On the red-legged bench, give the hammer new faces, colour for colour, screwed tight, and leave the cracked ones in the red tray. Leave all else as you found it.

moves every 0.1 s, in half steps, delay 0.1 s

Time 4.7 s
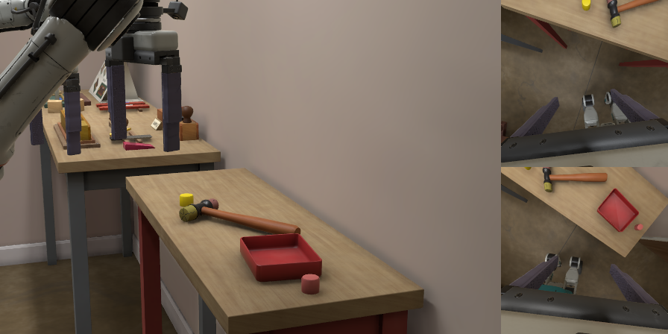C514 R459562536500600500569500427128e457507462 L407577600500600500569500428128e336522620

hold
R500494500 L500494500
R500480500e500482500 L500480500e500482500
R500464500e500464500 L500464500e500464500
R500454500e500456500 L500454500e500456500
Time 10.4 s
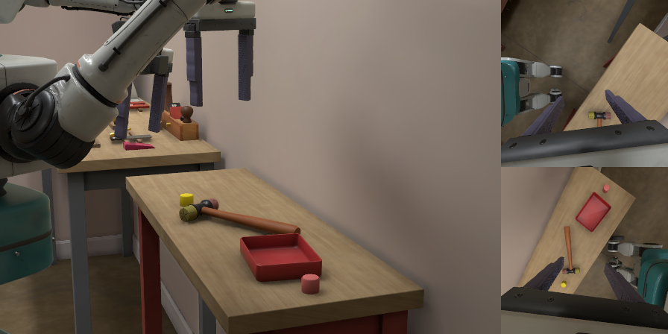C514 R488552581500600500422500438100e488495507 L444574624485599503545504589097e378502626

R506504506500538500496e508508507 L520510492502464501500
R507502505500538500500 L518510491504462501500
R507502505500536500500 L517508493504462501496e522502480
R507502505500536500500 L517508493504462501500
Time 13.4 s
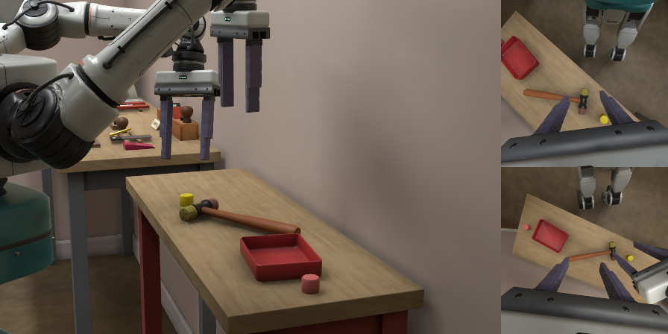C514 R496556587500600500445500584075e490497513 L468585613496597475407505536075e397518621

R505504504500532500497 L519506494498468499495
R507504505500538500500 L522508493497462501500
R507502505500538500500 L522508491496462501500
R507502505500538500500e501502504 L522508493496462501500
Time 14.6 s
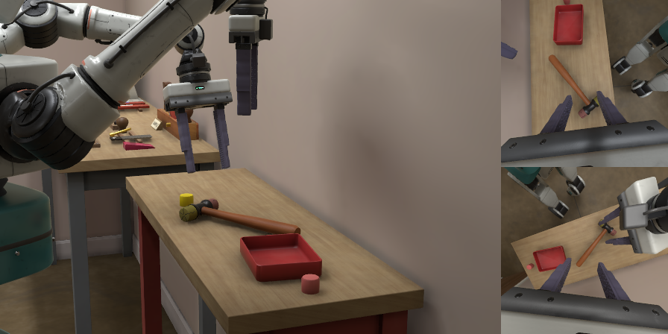C514 R500558590500600500519500598065e490498516 L481590609516595473408504460061e396517621

R507504505500538500500e502506505 L520510496496462501496
R507504505500538500500e505508504 L518508498497462501500
R507502505500538500495e505508504 L517510495497462501500
R506502506500538500500e502504505 L518518496496466501500e503502497
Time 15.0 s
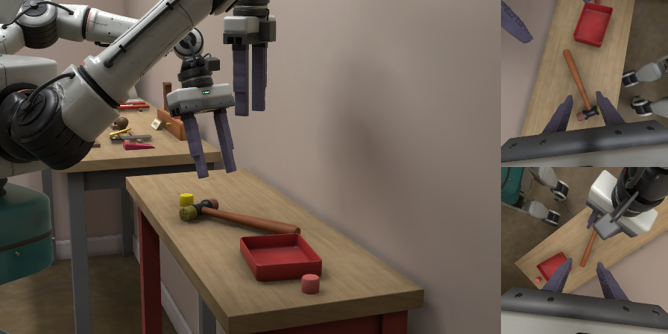C514 R502558591500600500547500588061e490499517 L486592608523594476424502435057e396517621

R504504506500536500500e500500506 L519528494496472501500e508510496
R505504504500530500500e503504503 L514546496498484499500e510522501
R506502502500524500500e508510503 L508554496500494500497e509534511
R504500501500514500500 L503536499500498500497e505524510
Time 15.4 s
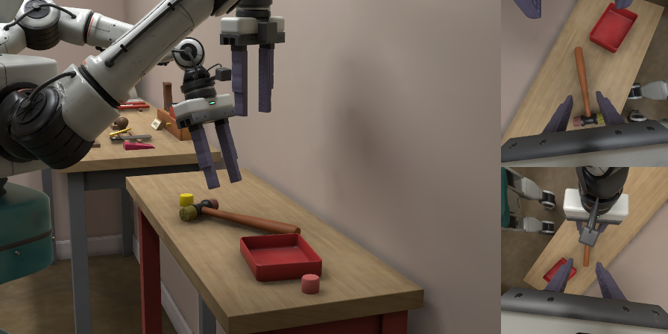C514 R503559592500600500569500573056e490500519 L489598607527594479438500421057e398519620

L502512501500500500497e501508503
R498500499 Le499502502
hold
hold
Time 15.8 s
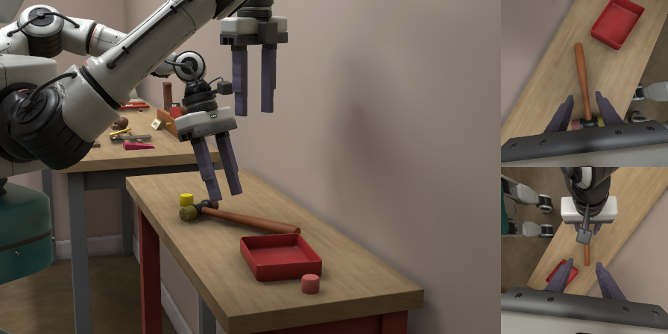C514 R503559592500600500573500568056e491500519 L490603607527594479439500421054e398522622

hold
hold
L500520500
L501540498500498500491
L501546496
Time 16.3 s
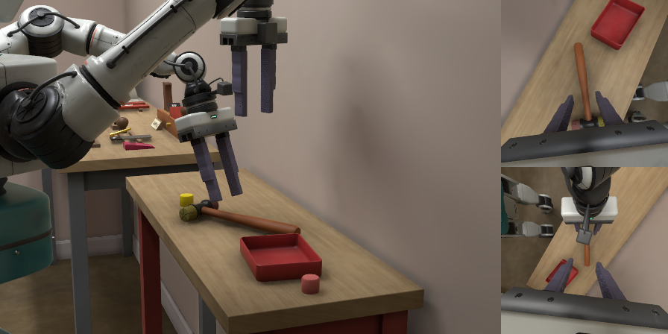C514 R503559592500600500573500568056e491500519 L490605607527594479439500421054e399523622

L501540498501500498486
L500532500
L499524502
L500514500
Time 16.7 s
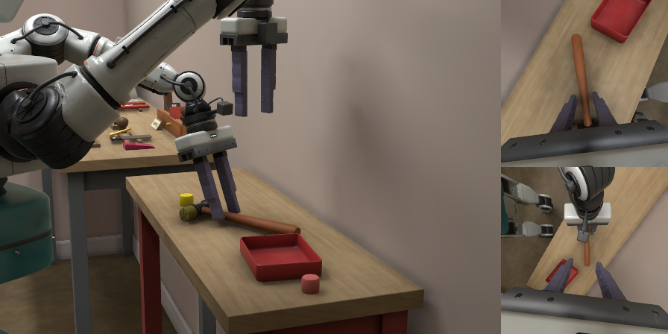C514 R503559592500600500573500568056e491500519 L490614606527594479439500420040e400527623

hold
hold
L500500500500500500460
hold
hold
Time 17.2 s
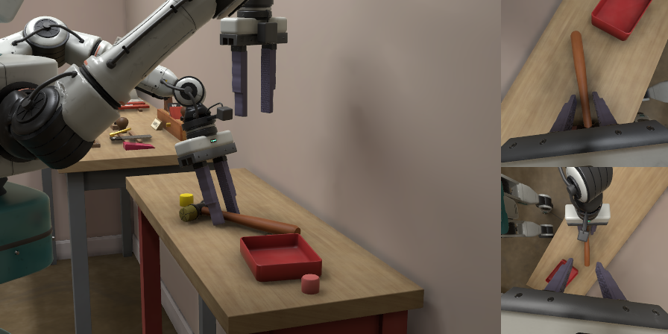C514 R503559592500600500573500568056e491500519 L490615606528594479439500420040e400528623

hold
hold
hold
L500496500
R500500500500502500500 L500480500
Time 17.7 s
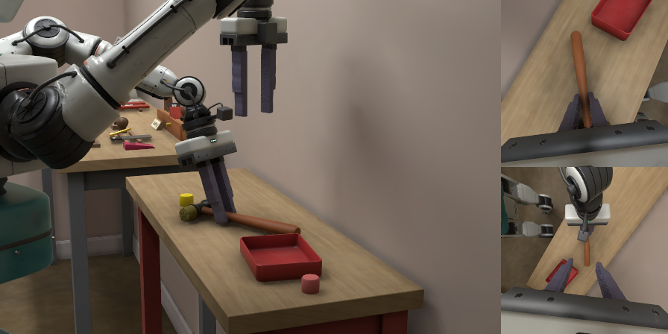C514 R503559592500600500573500568056e491500519 L490615606528594479439500420021e400528623

R500500500500504500500 L501462498
R500500500500506500500 L502458494503506491500
R500500500500506500500 L505466491507510481500
R500500500500506500500 L506474489509514475500
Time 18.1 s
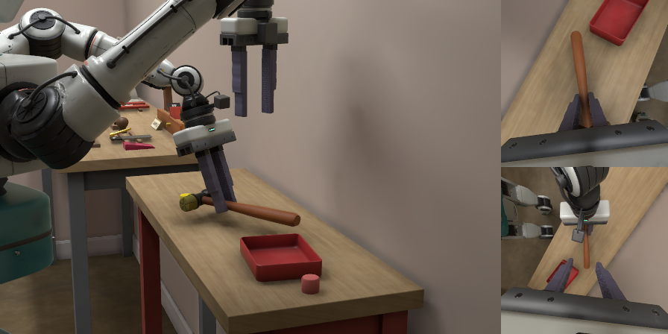C514 R503559592500600500575500566056e491500519 L490609605531593480437505422021e398524623

L507480486510516472500
R500500500500504500500 L505484485510518470500
R500500500500506500500 L505486485510518470500
R498498499500506500500 L505486485510518470500
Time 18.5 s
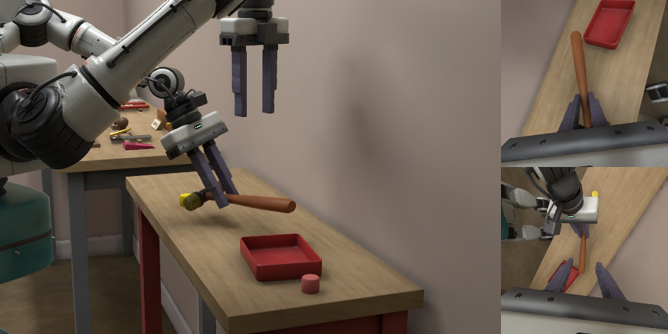C514 R503559592500600500578500563056e491500519 L491605602548586482431525432021e392516626

R498498499500506500500 L506484483510518470500
R500500500500506500500 L504484482510516470500
R500500500501506498500 L504482482512516470500
R500500500500506500500 L505484480512518470500
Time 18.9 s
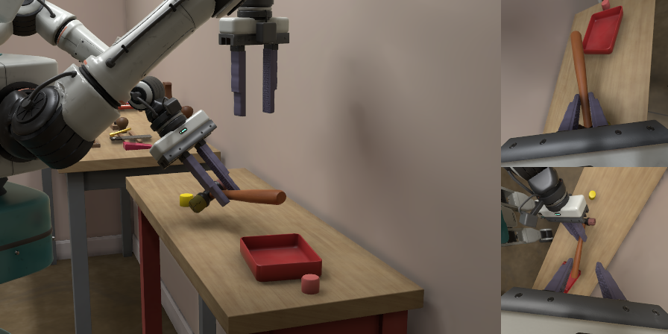C514 R503559592500600500581500559056e490500519 L492602599565574482431546444021e388511626

R500500500500504500500 L505484480510518470500
R500500500500504500500 L505484480510518472500
R500500500500506500500 L504482482510516470500e511484468
R500500500500506500500 L504482482510516470500e510496482
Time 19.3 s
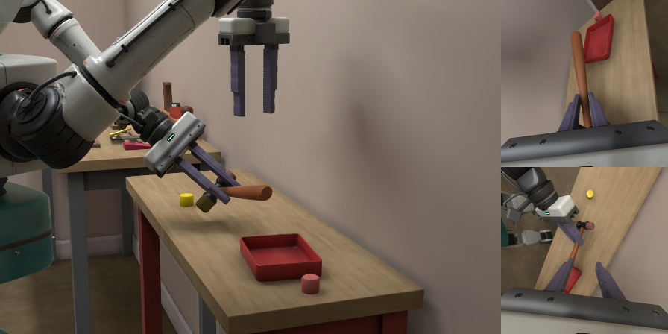C514 R503559592500600500583500556056e490499519 L493598595577560478437565458021e389505619

R500500500500506500500 L502482482510516470500e506508500
R495504502500506500500 L503482480510518470500e502518518
R492510504500508500497 L502480482511518468500e498526529
R489514507500512500500 L501482479510516470500e496534537
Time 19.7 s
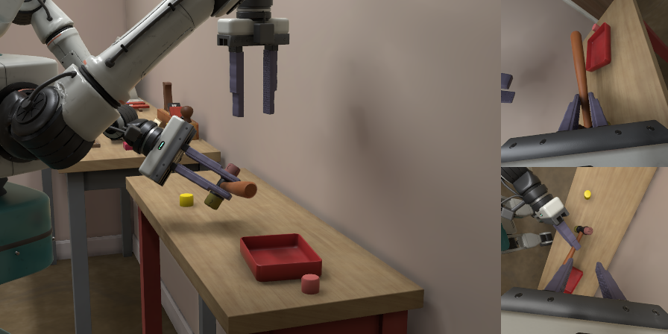C514 R503560593500600500585500552056e490499519 L494595590586543471450582472021e391506618

R487516508500514500500 L501482479510516470500e494540542
R484518509500514500500 L501482479510518470500e493546544
R484518509500514500500 L500482481510518470500e493550544
R484518509500514500500 L500482481510518470500e491554544
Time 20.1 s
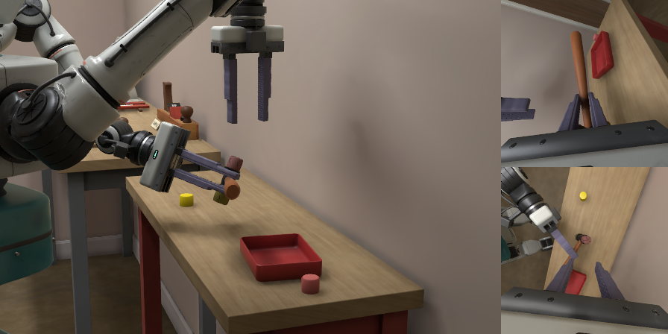C514 R500563595500600500590500543053e489499520 L494591586589525463467593485021e390514626

R484518509500514500500 L498482480510518470500e490556541
R484518509500514500497 L497482478509516469500e492558535
R487516508500514500500 L496484480509516469500e492554529
R489514507500512500500 L497486484509514474500e491550525
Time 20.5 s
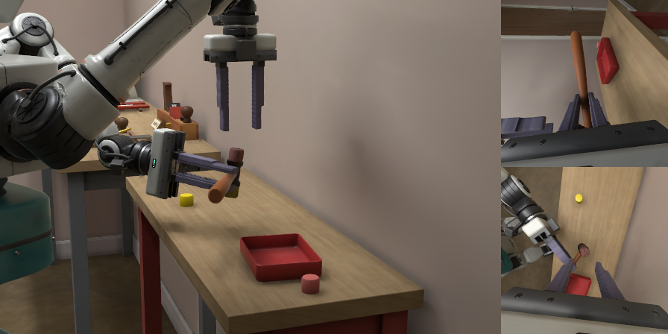C514 R496567597500600500594500533053e489499522 L494587581588508452488599495021e388526635

R492512506500510500500 L498490487507512481500e491542520
R495506502 L498494493503506491500e494522511
R497502501
hold
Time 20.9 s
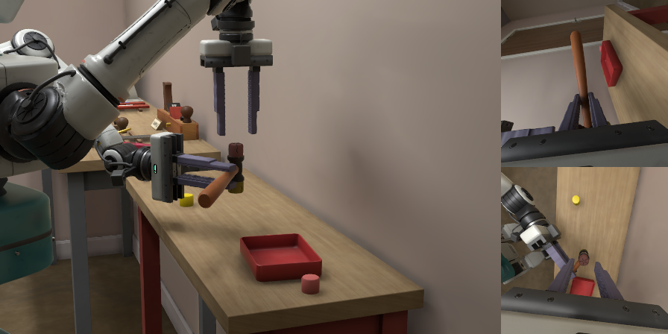C514 R495569598500600500596500527050e488499523 L493586579584500446500600500021e387534639

hold
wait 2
R498512499
R496526499500502500493
R499534497500506500500
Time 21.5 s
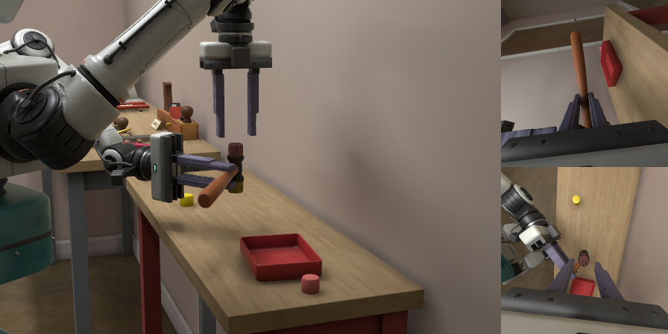C514 R495571598500600500596500527050e488499523 L493586579584501447499600500021e386534639

R500534500500510500489
R500528500500510500500
R498522499500506500500 L500498500
R498512499500504500500
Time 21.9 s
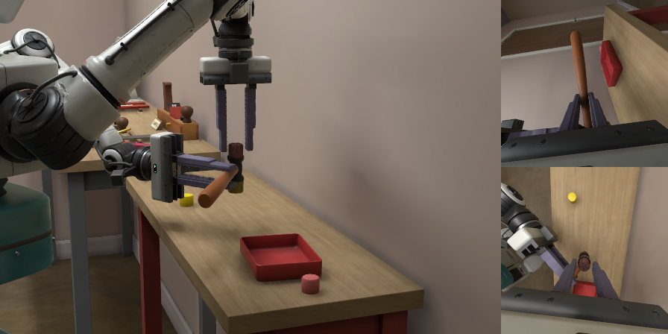C514 R495578598500600500598500521039e489501523 L493586579584501447499600500021e386534639

R500504500
hold
R500500500500500500461
hold
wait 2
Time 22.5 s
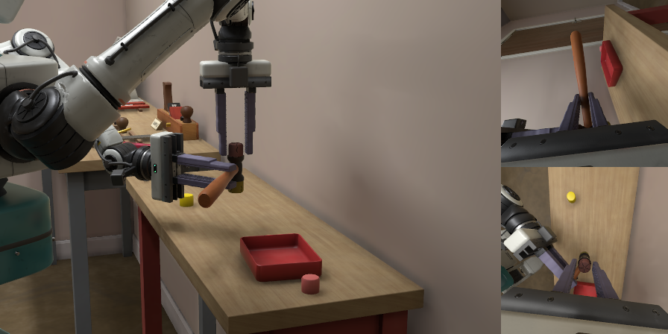C514 R494579597500600500598500520039e490501523 L493586579584501446499600500021e386534639

hold
hold
R500498500500492500500
R500498500500454500500
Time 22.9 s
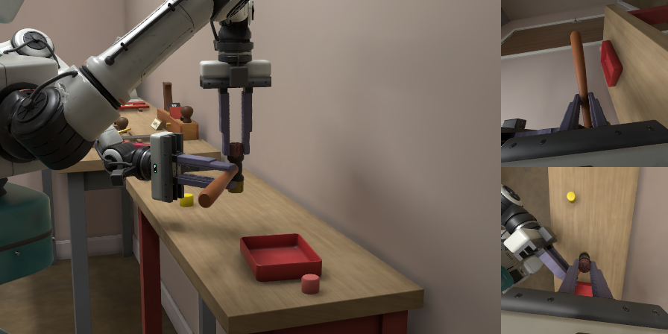C514 R494579598500600500598500520027e490501523 L493586579585501447499600500021e386534639

R500500500500412500500
R501500498500392500500
R501500498500390500500 L498500499499502497500
R500498500500390500500
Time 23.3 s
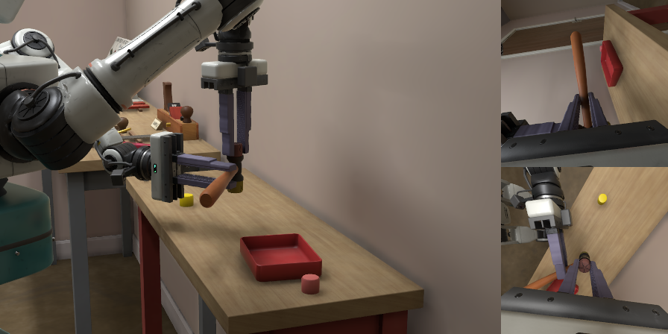C514 R494579598500600500566500575027e493505523 L493586579584500446500600500021e386534639

R500498500500390500500
R501498498499390502500
R501500498497390501500e510516501 L500500500500500500500
R501500498498392499500
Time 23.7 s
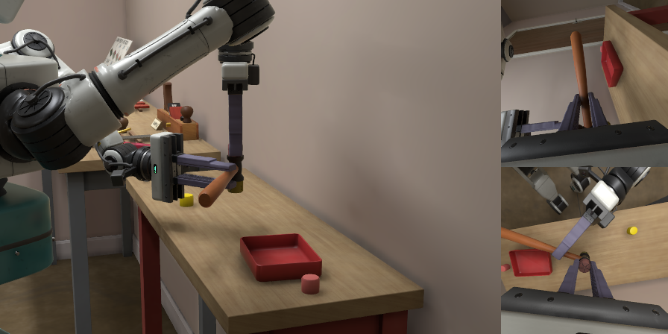C514 R494579598500600501489499599027e497510522 L493586579584500446500600500021e387534639

R498498499498392499500
R501498498498390499500
R501500498498390499500
R501500498498390499500e505512504
